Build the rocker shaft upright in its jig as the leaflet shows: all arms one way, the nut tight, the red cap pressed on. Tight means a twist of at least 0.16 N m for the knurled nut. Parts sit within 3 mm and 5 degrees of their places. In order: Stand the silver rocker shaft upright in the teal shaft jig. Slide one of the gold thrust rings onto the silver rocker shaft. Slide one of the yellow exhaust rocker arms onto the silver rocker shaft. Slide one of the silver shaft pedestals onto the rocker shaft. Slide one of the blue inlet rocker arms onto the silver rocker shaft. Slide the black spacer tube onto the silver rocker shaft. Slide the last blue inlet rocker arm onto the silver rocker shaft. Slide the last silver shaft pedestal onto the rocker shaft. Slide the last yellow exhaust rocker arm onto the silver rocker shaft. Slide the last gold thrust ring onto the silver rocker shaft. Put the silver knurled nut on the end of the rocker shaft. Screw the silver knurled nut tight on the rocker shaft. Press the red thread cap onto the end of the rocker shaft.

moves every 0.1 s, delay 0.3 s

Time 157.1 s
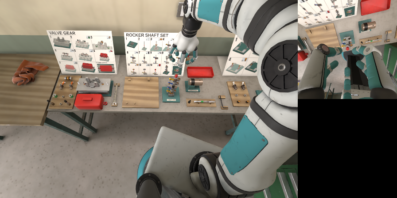C564 R538634371500600500540500409062t500461646i536488646m522531646r477532647l463488646e550532278

hold
hold
hold
hold
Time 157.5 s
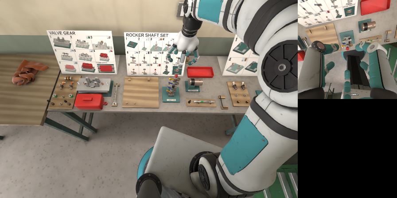C564 R538634371500600500541500409079t500452646i545486646m528538646r472538647l455486646e550532278

hold
hold
hold
hold
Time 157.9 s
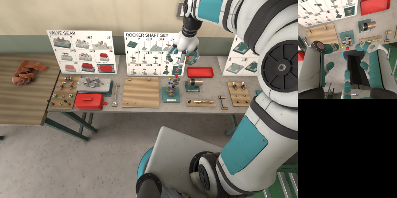C564 R538634371500600500540500409080t500452646i545485646m528538646r472539647l454485646e550532278

hold
hold
hold
hold
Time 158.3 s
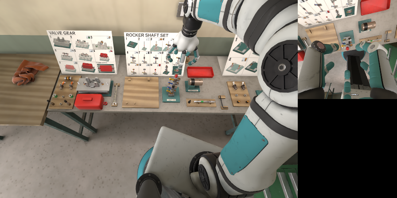C564 R538634371500600500540500409080t500452646i545485646m528538646r472539647l454485646e550532278

done
